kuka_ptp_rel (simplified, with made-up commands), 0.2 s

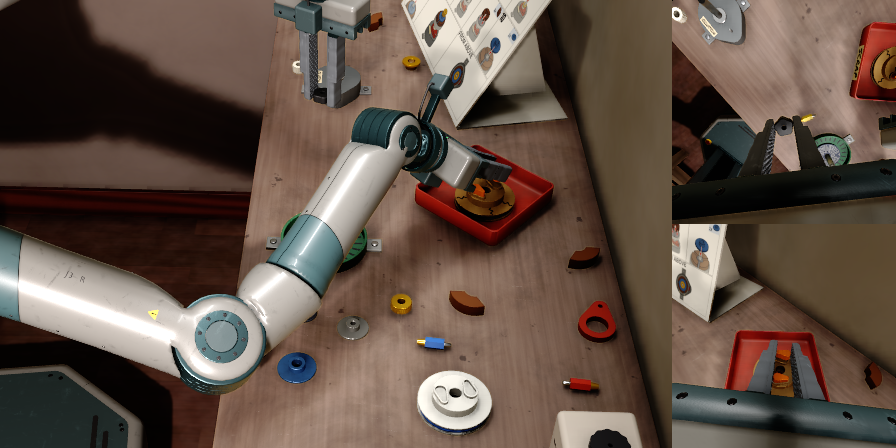R joints 68 20 -56 82 -135 59 21, 867 -17 65, 70 43 -57, 53 -85 0, 21. L joints 107 24 -92 90 -75 95 119, 627 87 141, 0 0 -100, 80 -60 0, 28. Torso joints 591. Base. Camera 513 -1127 951, 8 75 -66, 99 -11 0

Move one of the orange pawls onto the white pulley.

R: PTP_REL {A1 -0.49, A2 3.10, A3 0.86, A4 5.07, A5 -1.93, A6 3.25, A7 4.29}
R: GRIP(0.0)
L: GRIP(0.0)
